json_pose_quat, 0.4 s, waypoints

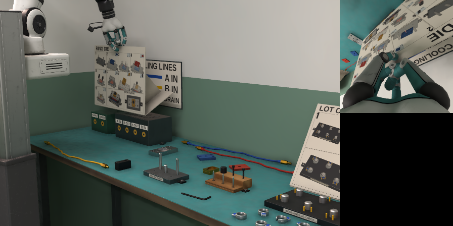R 644 104 437, 28 -5 -96, 93 -22 28, 3, tips 0 -5 145, -21 7 87, 6 10 143, -6 10 143, 14 5 112. Base. Camera -1005 -1432 531, 79 59 -18, 60 -80 -1
{"arm": {"position": [0.644, 0.104, 0.437], "rotation": [0.108, 0.775, 0.616, 0.092], "gripper": 0.003, "thumb": [0.000, -0.005, 0.145], "index": [-0.021, 0.007, 0.087], "middle": [0.006, 0.010, 0.143], "ring": [-0.006, 0.010, 0.143], "little": [0.014, 0.005, 0.112]}, "base": [0.000, 0.000, 0.000]}

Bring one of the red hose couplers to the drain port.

{"arm": {"position": [0.679, 0.089, 0.415], "rotation": [0.112, 0.774, 0.616, 0.095], "gripper": 0.000, "thumb": [0.000, 0.013, 0.131], "index": [-0.020, 0.007, 0.093], "middle": [-0.001, -0.003, 0.135], "ring": [0.001, -0.003, 0.135], "little": [0.020, 0.007, 0.099]}}
